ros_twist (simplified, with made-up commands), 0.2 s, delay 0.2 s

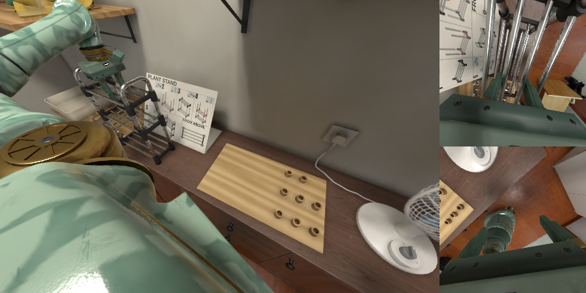R 341 -334 1052, 0 0 -100, -18 -98 0, 110. L 204 687 1098, 1 -1 -100, -96 -28 -1, 43. Base. Head 46 49. Camera 117 57 1381, 46 47 -75, 72 -70 0

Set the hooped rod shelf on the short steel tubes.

right_twist: {linear: {x: 0.000, y: 0.000, z: 0.000}, angular: {x: 0.00, y: 0.00, z: 0.00}}
right_gripper: {position: 0.110}
left_twist: {linear: {x: -0.002, y: -0.001, z: -0.007}, angular: {x: 0.00, y: 0.00, z: 0.00}}
left_gripper: {position: 0.033}
cmd_vel: {linear: {x: 0.000, y: 0.000}, angular: {z: 0.00}}
head: {pan: 0.00, tilt: 0.00}
